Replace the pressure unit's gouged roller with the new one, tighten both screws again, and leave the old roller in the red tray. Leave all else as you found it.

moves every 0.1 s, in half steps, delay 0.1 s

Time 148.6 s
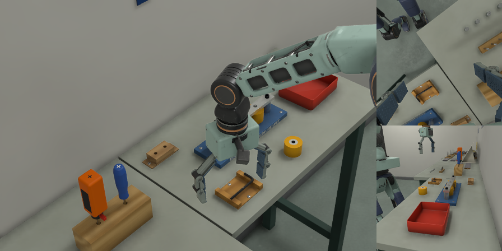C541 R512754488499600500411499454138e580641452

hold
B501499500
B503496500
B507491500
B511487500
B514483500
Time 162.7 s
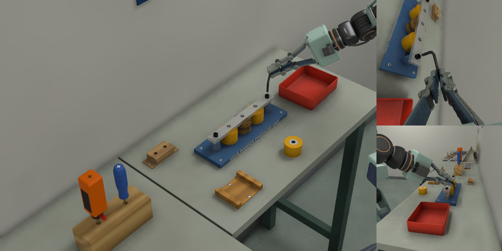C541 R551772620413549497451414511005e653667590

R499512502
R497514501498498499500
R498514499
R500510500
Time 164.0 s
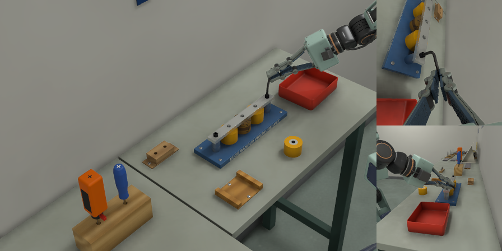C541 R551776620413549494450414511005e653670593

R488500504500476500500
R485500505500472500500
R483500504502470501500
R484500502502472501500
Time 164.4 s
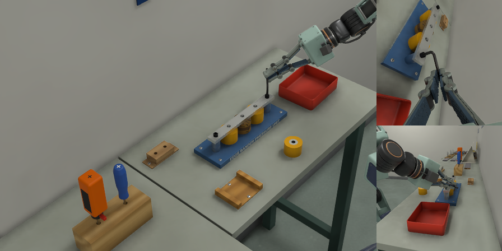C541 R548776621416549478449414502005e646673597

R487500501502476501500
R489502500502482501500
R494502500502490501500
R497502501502496501500
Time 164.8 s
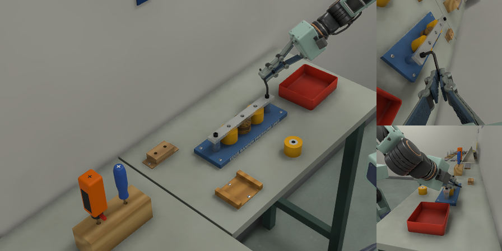C541 R545776622421549462450414492005e639679601

hold
hold
R500502500501500498510
R500502500501500498508
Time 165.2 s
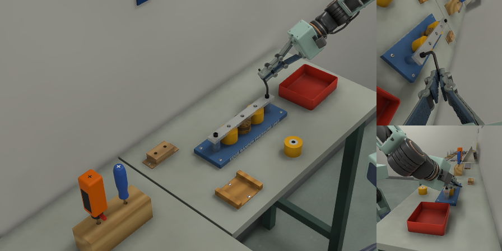C541 R545775622422549461451413490005e639680601

hold
hold
R499498502
R503496503
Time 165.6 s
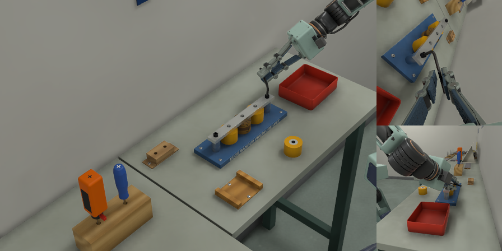C541 R545776622423549460450414490014e638679601

R509492504501502498500
R517488507502504494500
R520486508504506489500
R517488505508506480500
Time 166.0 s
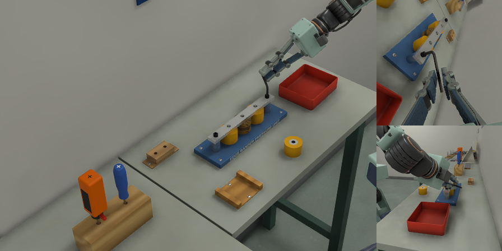C541 R547774623423551462448415490014e639677600

R510492502509506473493
R505494498511508468500
R503496497512508466500
R501496496512506464500
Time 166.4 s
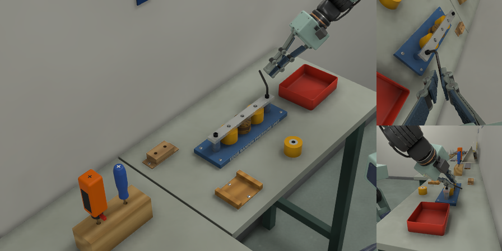C541 R549772624432567470433427488005e634666591

R503496497512506464500
R503496497512506464500
R503496497512508464500
R504498495512508464500
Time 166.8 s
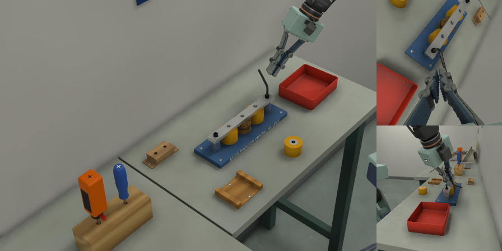C541 R550771623451585480416448486004e624658580

R503502493512506464500
R501508487512506464500
R500516483512508466500
R499520480512508466500
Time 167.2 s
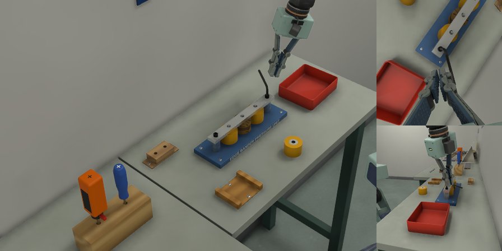C541 R551771621474596491404473487004e612655570

R501520481511506468500
R500516485510504476500
R500510489506504485500
R501504496503502493500
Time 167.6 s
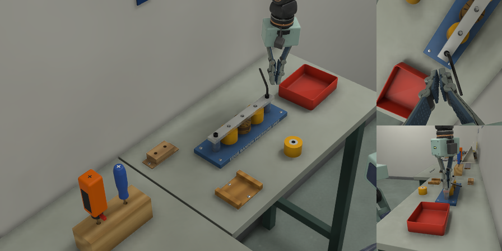C541 R551775617496600499401496491004e602656564

hold
R501500498
hold
hold
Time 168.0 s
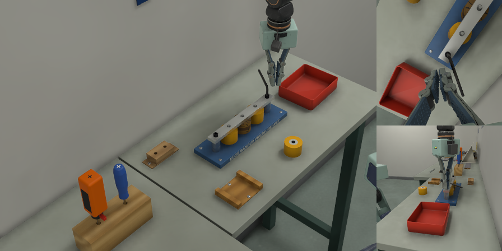C541 R551776617499600500400499491004e600656563

hold
hold
hold
R495500502
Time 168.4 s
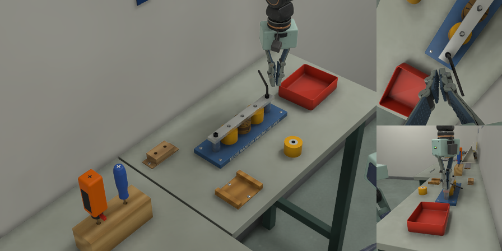C541 R551776616499600500400499491004e600656563

R477500508
R455500510
R431502494
R423502467
